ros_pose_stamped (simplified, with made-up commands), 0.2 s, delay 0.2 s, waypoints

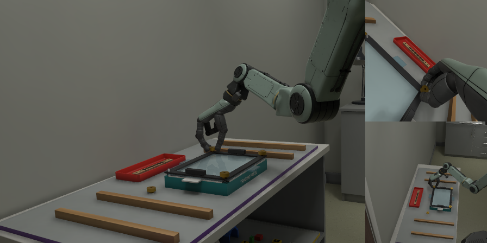R 491 -462 78, 0 1 -100, 99 -17 0, 15, tips 18 38 148, 31 72 150, 7 73 149, -13 50 71. Base. Camera 274 880 370, 23 -96 -15, -97 -22 -6
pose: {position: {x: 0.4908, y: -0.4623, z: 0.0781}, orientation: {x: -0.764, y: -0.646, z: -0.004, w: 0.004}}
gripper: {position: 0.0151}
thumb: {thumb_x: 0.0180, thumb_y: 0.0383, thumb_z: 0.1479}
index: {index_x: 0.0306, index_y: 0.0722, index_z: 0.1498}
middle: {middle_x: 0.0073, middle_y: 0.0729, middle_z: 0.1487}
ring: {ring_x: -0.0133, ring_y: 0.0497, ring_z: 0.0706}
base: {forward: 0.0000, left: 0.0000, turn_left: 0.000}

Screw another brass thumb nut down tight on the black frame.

pose: {position: {x: 0.4911, y: -0.4615, z: 0.0780}, orientation: {x: -0.853, y: -0.522, z: -0.002, w: 0.000}}
gripper: {position: 0.0010}
thumb: {thumb_x: 0.0210, thumb_y: 0.0531, thumb_z: 0.1435}
index: {index_x: 0.0298, index_y: 0.0650, index_z: 0.1472}
middle: {middle_x: 0.0073, middle_y: 0.0678, middle_z: 0.1467}
ring: {ring_x: -0.0133, ring_y: 0.0506, ring_z: 0.0684}
base: {forward: 0.0001, left: 0.0000, turn_left: 0.000}
